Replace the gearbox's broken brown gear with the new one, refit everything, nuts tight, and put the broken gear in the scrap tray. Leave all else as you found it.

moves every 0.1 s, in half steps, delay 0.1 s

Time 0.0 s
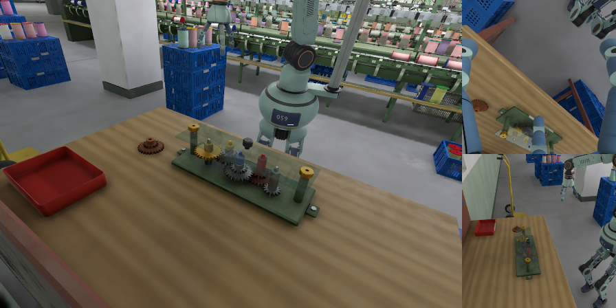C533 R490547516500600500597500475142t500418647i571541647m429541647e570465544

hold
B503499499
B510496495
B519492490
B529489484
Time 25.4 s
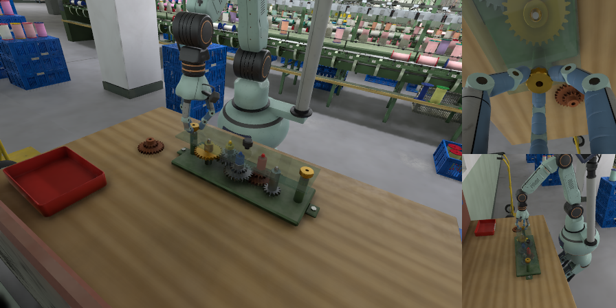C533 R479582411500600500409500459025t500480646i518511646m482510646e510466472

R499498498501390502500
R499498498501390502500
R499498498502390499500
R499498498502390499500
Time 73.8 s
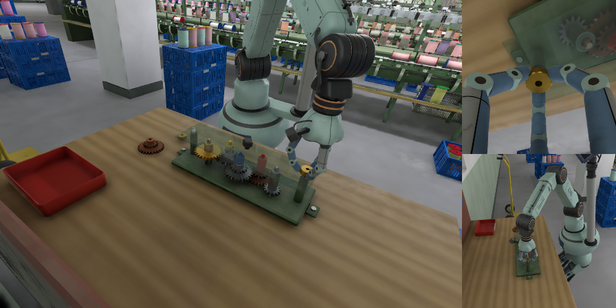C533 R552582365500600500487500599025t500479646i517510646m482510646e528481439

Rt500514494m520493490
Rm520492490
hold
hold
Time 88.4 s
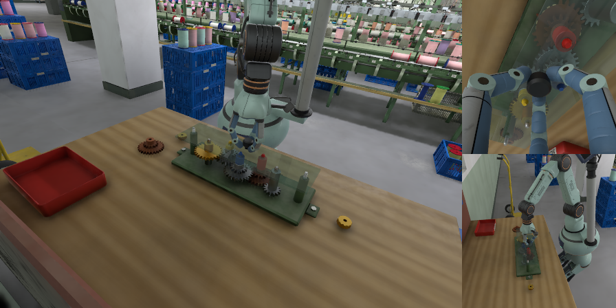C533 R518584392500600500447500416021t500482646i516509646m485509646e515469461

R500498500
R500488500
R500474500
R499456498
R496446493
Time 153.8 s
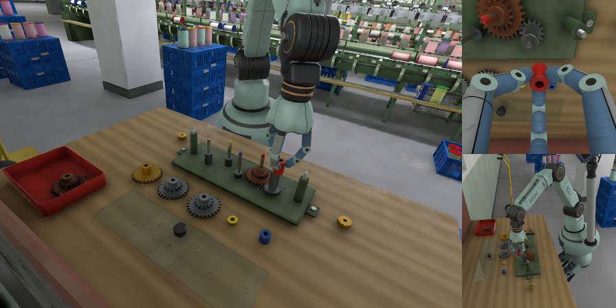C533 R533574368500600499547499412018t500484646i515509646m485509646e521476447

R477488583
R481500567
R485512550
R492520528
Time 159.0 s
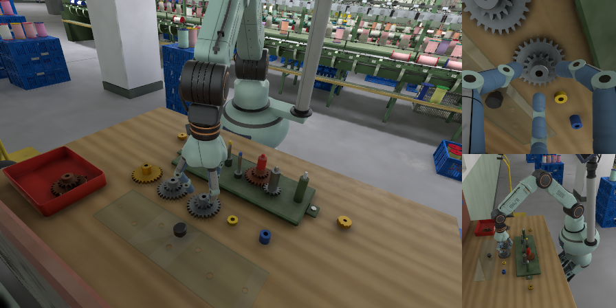C533 R492598358500600500600500496041t500471646i525514646m475514646e506490431

R500522500t500504500i496498500m504498500
R500518500t500504500m504498500
R500510500t500504500i496498500m504498500
R500504500t500504500i496498500m504498500
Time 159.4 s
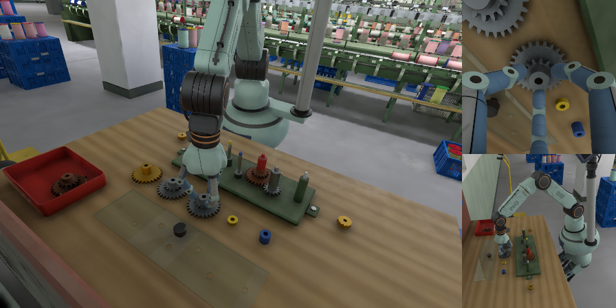C533 R492602358500600500600500496032t500476646i521512646m480512646e505492430

Rt500504500m504498500
Rt500504500i496498500m504498500
Rt500504500i496498500m504497500
Rt500499500m499500500
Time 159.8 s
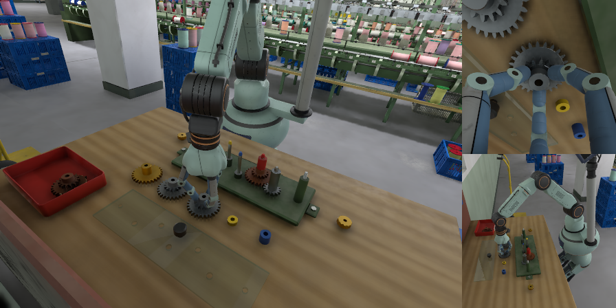C533 R492602358500600500600500496024t500480646i517510646m483510647e505492430

Rt500504498i495497498m506496497
Rt500514493i483490490m519489489
Rt500519490i478487485m525486484
R500498500t500518491m523487485
R500486500i479488487
R500470500m522487486
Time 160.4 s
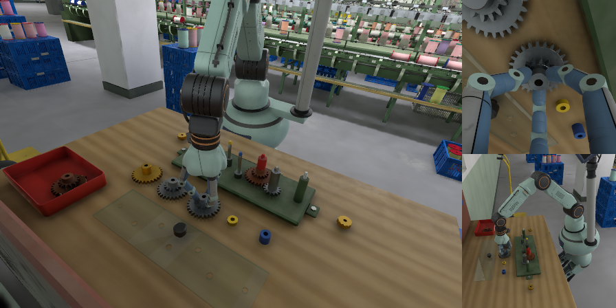C533 R492602358500600500600500496019t500482646i515508646m485509646e505492430

R504446505t500520490i476487484m525485483
R510424515500498500500t500522488i473485481m528484480
R523414530t500524486i471484478m530482477
R537412545i471483478
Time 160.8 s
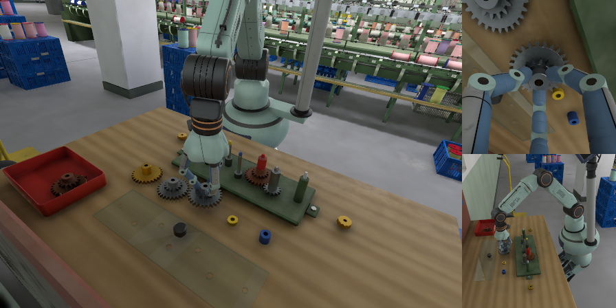C533 R494589360500600500600500497019t500482646i515509646m485509646e508484438

R546424558
R552434566501498502500
R556448570
R555464569502498499500
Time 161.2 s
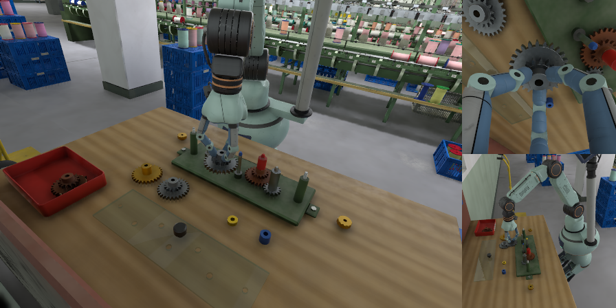C533 R504574373499600499600501497019t500483645i515508645m485509646e513473454

R544490557
R534512542
R518522524
R508520509
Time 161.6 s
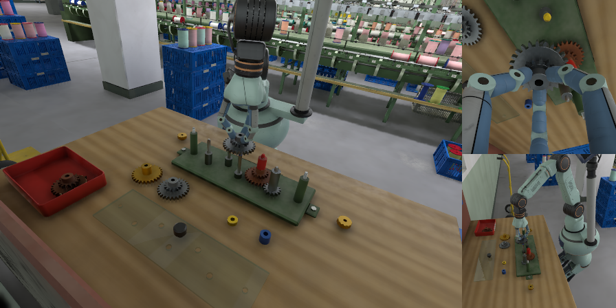C533 R513573384500600500600500498019t500483645i515508645m485509646e515469461

R503512503
R500502500
hold
hold
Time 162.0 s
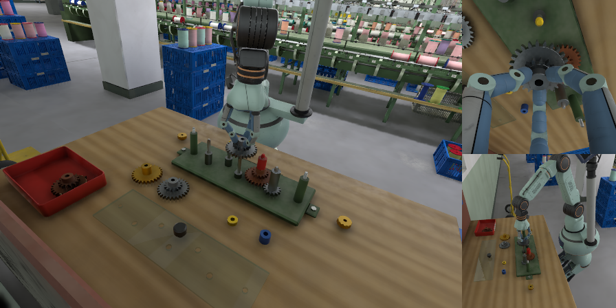C533 R514576385500600500600500498019t500483645i515508646m485509646e515470460

R500500500500502500500
R499502498500504500500
R499510498
R500518500
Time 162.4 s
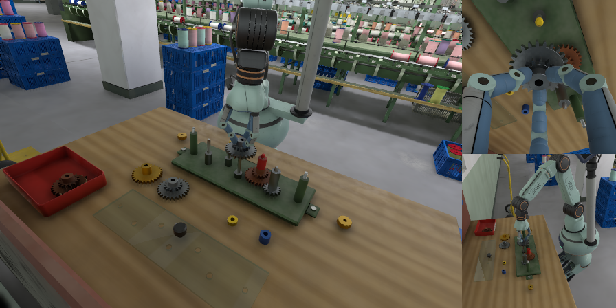C533 R513577385500600500600500496019t500483645i515508645m485509646e515470459

R500524500
R500532500
R500544500
R500550500
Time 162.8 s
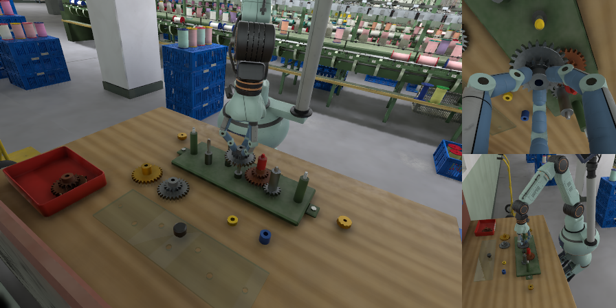C533 R513585385500600500600500496019t500483645i515508646m486509646e514472455

R500546500
R500536500
R500524500
R500514500
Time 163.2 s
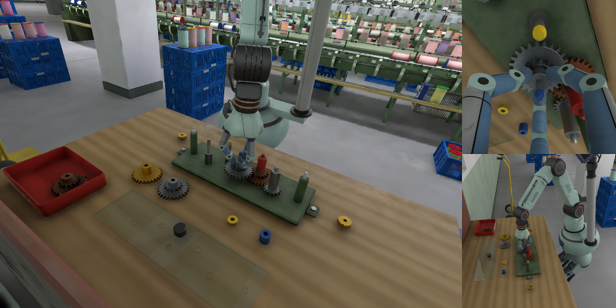C533 R513594385500600500600500496019t500483645i515508646m486509646e514474450

R500508500
Ri470484478m529481478
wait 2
R500504500t500512494i483491491m516489491
R500506500t500501500i500499500m501500500
Rt500498500i502501500m498501500
R498502501t500496500i503502500m497502500
R498484501t500490500i508505500m490505500
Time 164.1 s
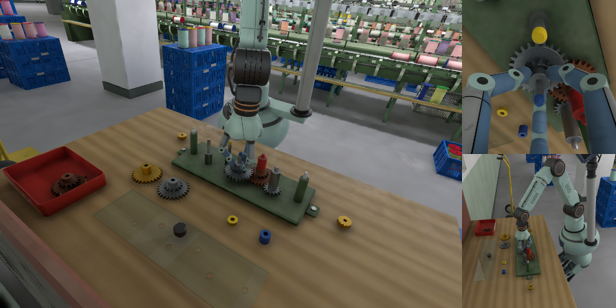C533 R513595385500600500600500496023t500480646i517509646m484510646e514475450

R502458499t500489500i509506500m489506500
R505436488t500493500i507504500m492504500
R508426472t500498501i503502501
R517448443m500500501
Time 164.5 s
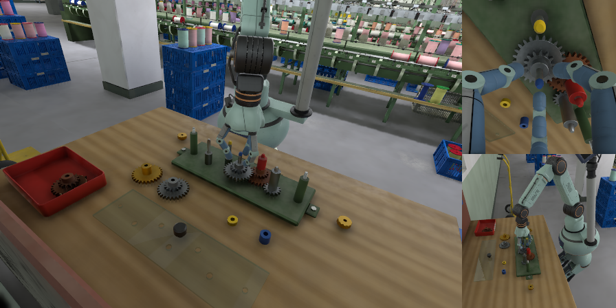C533 R514584383500600500600500496043t500470646i525514646m474515646e515472454

R524476415
R528506401
R530524400m500499500
R529536403
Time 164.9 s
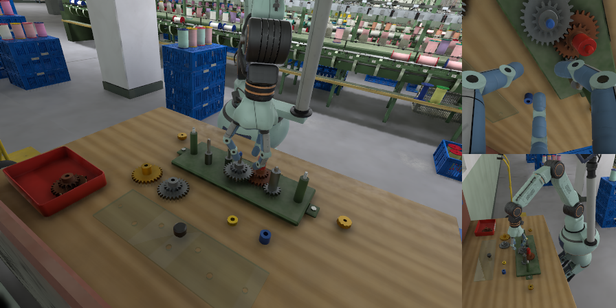C533 R519581365500600501600500496043t500471647i526515647m475515647e517481440

R528546407
R524552412
R522554422
R520550438
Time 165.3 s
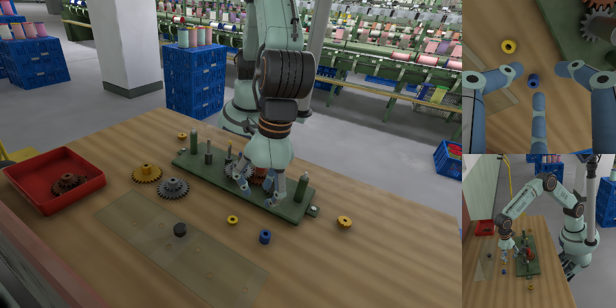C533 R525590345500600501600500496043t500471647i526515647m475514647e520497423

R513544454
R506536471
R504524486
R500512494
